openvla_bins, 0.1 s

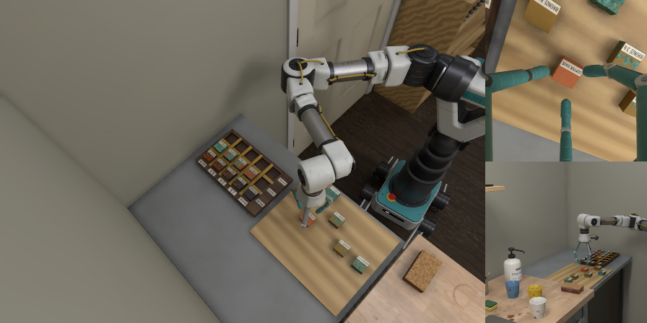R 215 170 1116, 11 48 87, 64 63 -43, 52, tips 0 -32 199, 28 16 199, -28 16 199. Base. Camera 1145, -11 -49 -87

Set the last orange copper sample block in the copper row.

128 128 128 128 128 128 75 128 128 128 128 128 128 128 128 128 128 128 128
